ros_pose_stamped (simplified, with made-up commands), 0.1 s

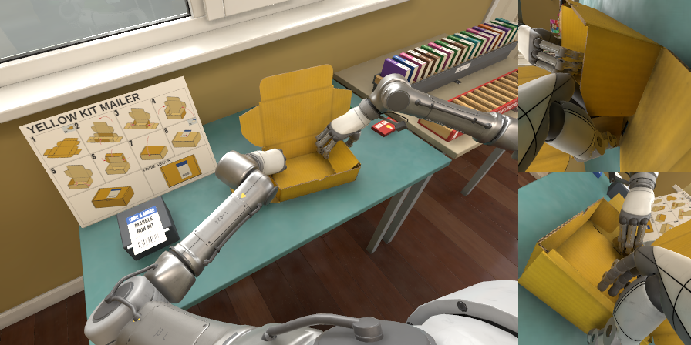R 639 -102 42, 19 7 -98, 3 100 7, 54, tips 13 17 134, 26 85 135, 6 89 135, -11 89 131. L 672 115 30, 71 -4 -71, 6 100 0, 0, tips 18 -44 133, 25 -57 136, 6 -57 135, -11 -57 131. Base. Camera 120 288 649, 64 -17 -75, -33 -94 -7
right_pose: {position: {x: 0.6387, y: -0.1015, z: 0.0419}, orientation: {x: 0.017, y: 0.995, z: 0.035, w: 0.097}}
right_gripper: {position: 0.0538}
right_thumb: {thumb_x: 0.0131, thumb_y: 0.0168, thumb_z: 0.1338}
right_index: {index_x: 0.0264, index_y: 0.0850, index_z: 0.1353}
right_middle: {middle_x: 0.0060, middle_y: 0.0885, middle_z: 0.1353}
right_ring: {ring_x: -0.0114, ring_y: 0.0889, ring_z: 0.1314}
left_pose: {position: {x: 0.6715, y: 0.1146, z: 0.0301}, orientation: {x: 0.026, y: 0.924, z: -0.011, w: 0.382}}
left_gripper: {position: 0.0000}
left_thumb: {thumb_x: 0.0176, thumb_y: -0.0444, thumb_z: 0.1335}
left_index: {index_x: 0.0246, index_y: -0.0572, index_z: 0.1357}
left_middle: {middle_x: 0.0058, middle_y: -0.0573, middle_z: 0.1348}
left_ring: {ring_x: -0.0114, ring_y: -0.0571, ring_z: 0.1312}
base: {forward: 0.0000, left: 0.0000, turn_left: 0.000}

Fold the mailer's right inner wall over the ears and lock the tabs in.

right_pose: {position: {x: 0.6388, y: -0.1016, z: 0.0415}, orientation: {x: 0.016, y: 0.995, z: 0.035, w: 0.097}}
right_gripper: {position: 0.0540}
right_thumb: {thumb_x: 0.0127, thumb_y: 0.0168, thumb_z: 0.1339}
right_index: {index_x: 0.0204, index_y: 0.0860, index_z: 0.1343}
right_middle: {middle_x: 0.0060, middle_y: 0.0886, middle_z: 0.1353}
right_ring: {ring_x: -0.0116, ring_y: 0.0883, ring_z: 0.1307}
left_pose: {position: {x: 0.6702, y: 0.1149, z: 0.0240}, orientation: {x: 0.024, y: 0.912, z: -0.014, w: 0.410}}
left_thumb: {thumb_x: 0.0223, thumb_y: -0.0829, thumb_z: 0.1111}
left_index: {index_x: 0.0199, index_y: -0.0325, index_z: 0.1232}
left_middle: {middle_x: 0.0058, middle_y: -0.0467, middle_z: 0.1289}
left_ring: {ring_x: -0.0110, ring_y: -0.0515, ring_z: 0.1292}
